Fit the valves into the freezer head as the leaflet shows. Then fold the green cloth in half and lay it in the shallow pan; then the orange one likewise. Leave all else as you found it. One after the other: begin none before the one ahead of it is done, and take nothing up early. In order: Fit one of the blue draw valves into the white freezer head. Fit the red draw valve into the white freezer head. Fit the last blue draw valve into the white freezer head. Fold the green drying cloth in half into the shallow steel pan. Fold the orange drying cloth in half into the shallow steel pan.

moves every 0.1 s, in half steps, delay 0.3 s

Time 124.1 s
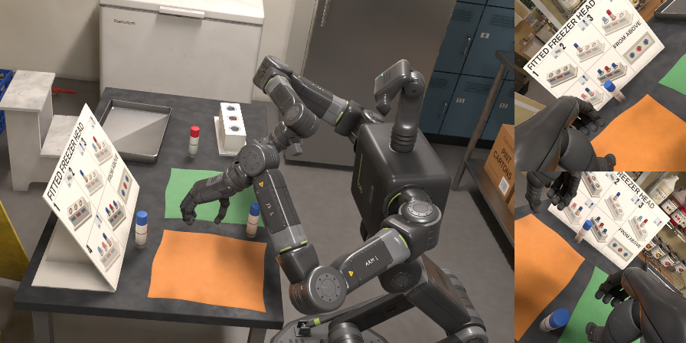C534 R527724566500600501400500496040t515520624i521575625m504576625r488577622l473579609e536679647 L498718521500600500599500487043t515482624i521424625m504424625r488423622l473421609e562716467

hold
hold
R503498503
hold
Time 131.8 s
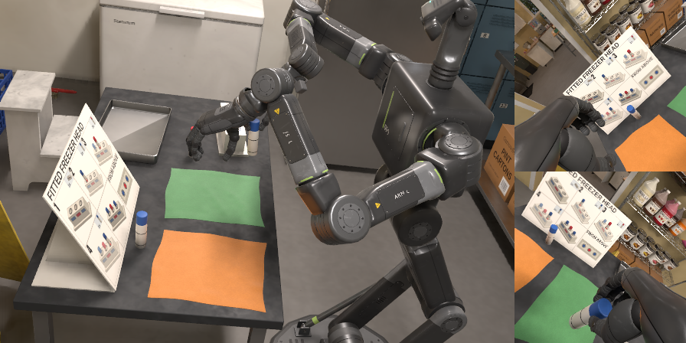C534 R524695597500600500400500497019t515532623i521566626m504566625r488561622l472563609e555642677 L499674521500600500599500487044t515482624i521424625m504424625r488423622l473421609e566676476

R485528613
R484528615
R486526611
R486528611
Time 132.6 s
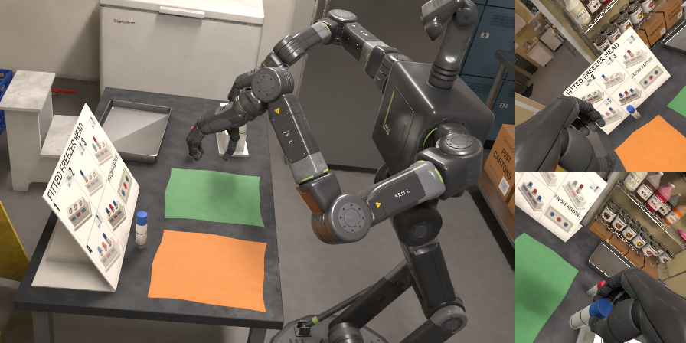C534 R518706640500600500400500497019t515531624i521566626m504566625r488561622l472563609e591656706 L499674521500600500599500487044t515482624i521424625m504424625r488423622l473421609e566676476

R490518576501500503500
R495508543
R500500515
R503496499
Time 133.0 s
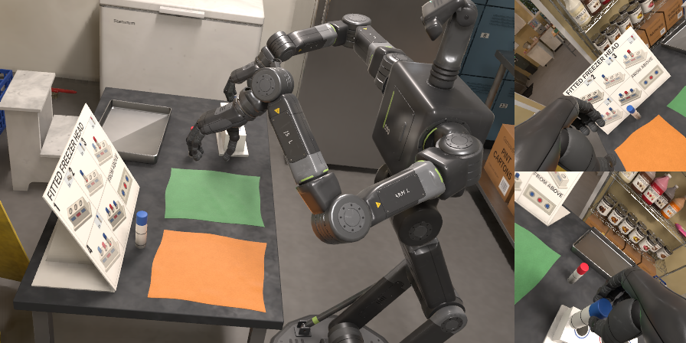C534 R514713665500600500400500497019t515531624i521566626m504566625r488561622l472563609e604658710 L499674521500600500599500487044t515482624i521424625m504424625r488423622l473421609e566676476

hold
hold
hold
hold
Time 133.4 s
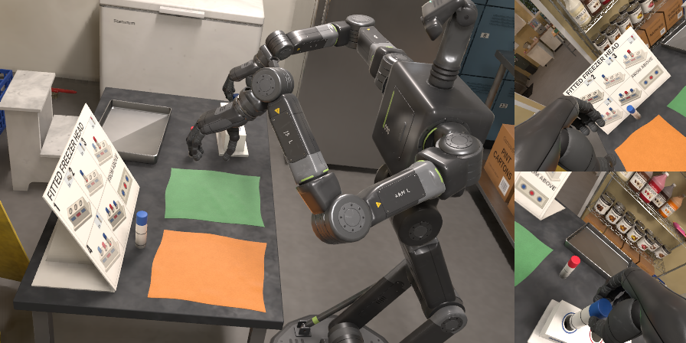C534 R513715671499600500400499497019t515531624i521566626m504566625r488561622l472563609e606659711 L499674521500600500599500487044t515482624i521424625m504424625r488423622l473421609e566676476

R504496495
hold
R502496494
hold
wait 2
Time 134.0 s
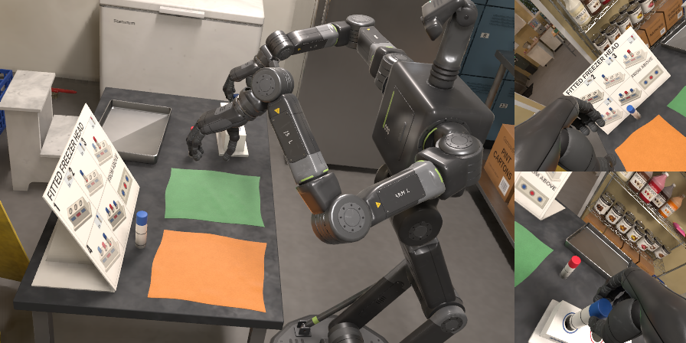C534 R514715670499600500400499497019t515531624i521566626m504566625r488561622l472563609e607659711 L499674521500600500599500487044t515482624i521424625m504424625r488423622l473421609e566676476

R510504498500500506500
R514512497500500511500
R514518497501500509500
R508518497
R503522497499500502500
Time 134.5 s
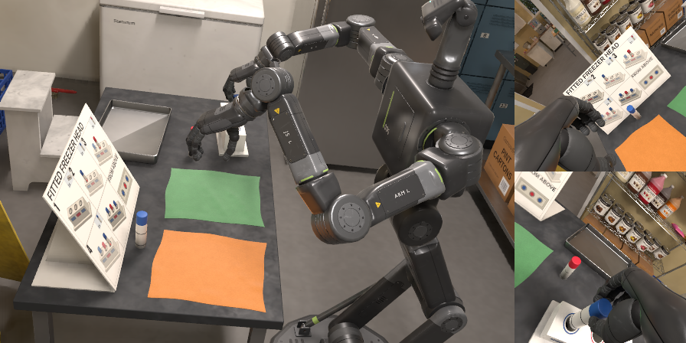C534 R514716670497600500400497497019t515531624i521566626m504566625r488561622l472563609e607659711 L498674521500600500599500487044t515482624i521424625m504424625r488423622l473421609e566676476

R501526498
R503536499
R503548499
R503554497
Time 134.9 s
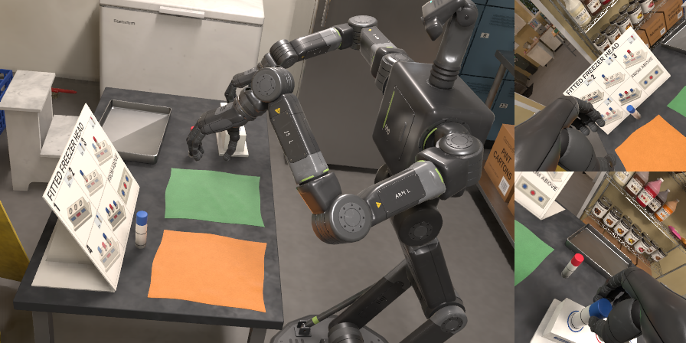C534 R515720670494600500400494497019t515531624i521566626m504566625r488561622l472563609e609659711 L499674521500600500599500487044t515482624i521424625m504424625r488423622l473421609e566676476

R503552497t504529488i499477491
R503542499
R501530498
R503514499
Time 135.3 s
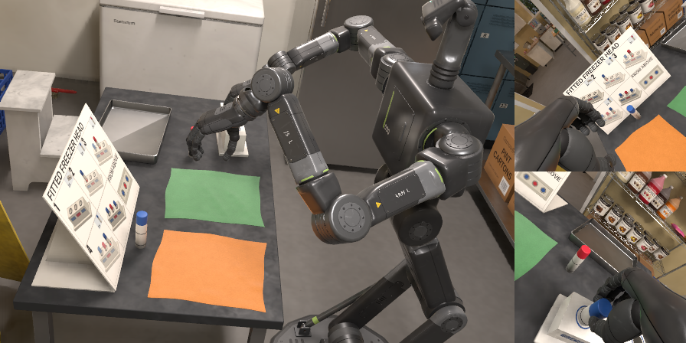C534 R515730670494600499400494497019t515531624i521565625m504566625r488561622l472563609e607660711 L499674521500600500599500487044t515482624i521424625m504424625r488423622l473421609e566676476

hold
hold
hold
R503502499t503523492i498483494m500491496
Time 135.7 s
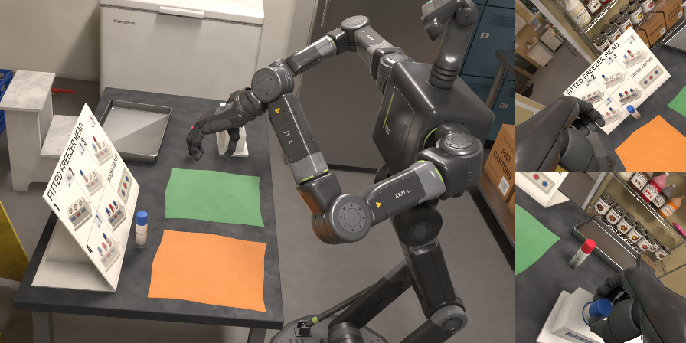C534 R515735670493600499400493497019t515531624i522565625m504566625r488561622l472563609e605660710 L499674521500600500599500487044t515482624i521424625m504424625r488423622l473421609e566676476

R503500499t501508498i499494498m500497499
Rt500499500i500501500m500501500r500501500l500501500
R503498499t500499500r500502500l500502500
Rt500499500i500502500m500502500r500503500l500503500
Rt500498500i500502500m500502500r500503500l500503500
Rt500493500i500505500m500506500r500507500l500507500
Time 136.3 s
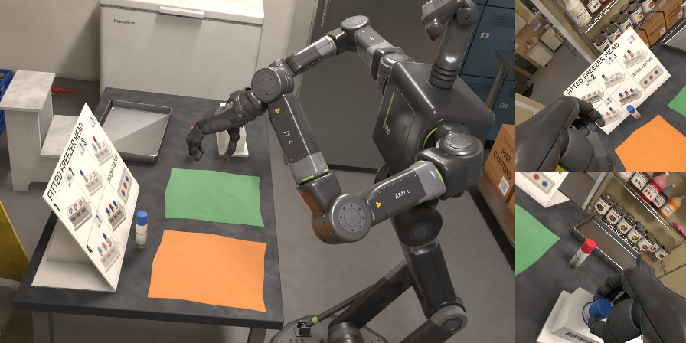C534 R515735670494600499400494497022t515529624i522567625m504567625r488561622l472563609e605660710 L499674521500600500599500487044t515482624i521424625m504424625r488423622l473421609e566676476

Rt500488500i500510500m500511500r500513500l500512500 L503498497
Rt500490500i499507500m500508500r500510500l500512500
Rt500495500m500503500r500508500
hold
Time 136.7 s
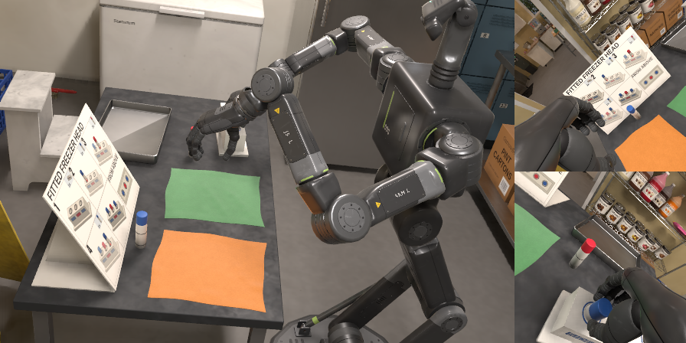C534 R515735670494600499400494497031t515525624i522570626m504571625r488567622l472569609e605660710 L499674521500600500599500487044t515482624i521424625m504424625r488423622l473421609e566676476

R503482499
R503452499
R484440487
R455450468501500498500
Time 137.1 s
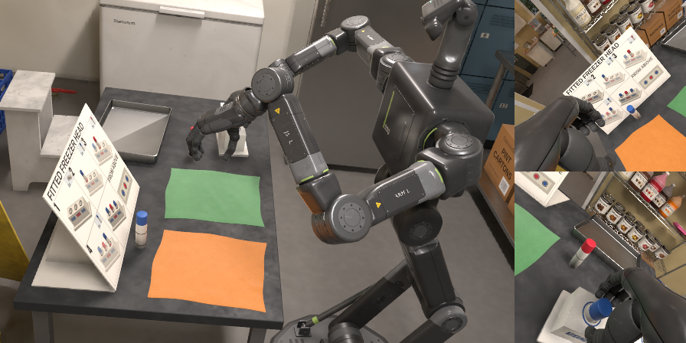C534 R515735670494600500400494497044t515517624i521576626m504577625r488577622l472579609e605660710 L499674521500600500599500487044t515482624i521424625m504424625r488423622l473421609e566676476

R424474453502500496500
R409492444502500494500
R403502442500500494500
R405504442e392500448
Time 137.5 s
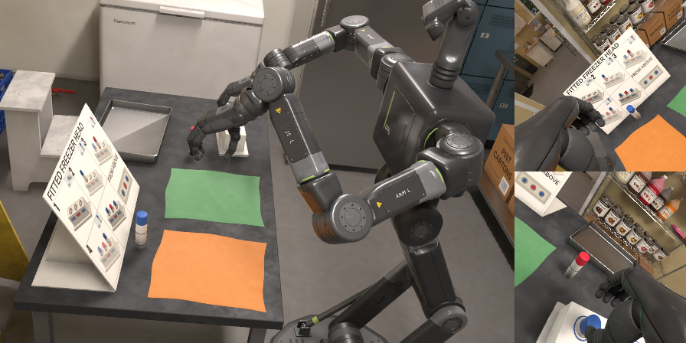C534 R510726666495600500400495497044t515517624i521576626m504576625r488577622l472579609e603660710 L499673521500600500599500487044t515482624i521424625m504424625r488423622l473421609e566676476

R414502446501500498500
R430500455501500498500
R452500469
R478498484
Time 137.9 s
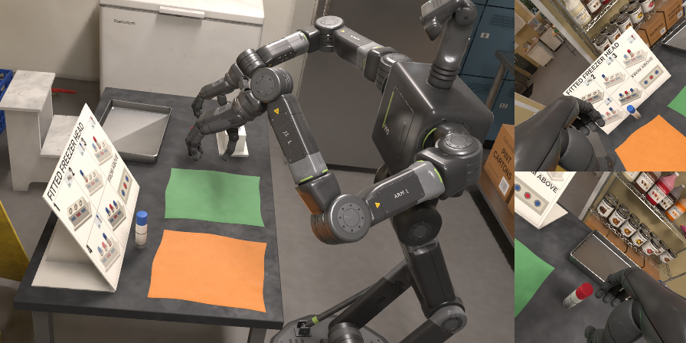C534 R490727656499600500400499497044t515517624i521576626m504576625r488577622l472579609e581661702 L498674521500600500599500487044t515482624i521424625m504424625r488423622l473421609e566676476

hold
hold
hold
hold
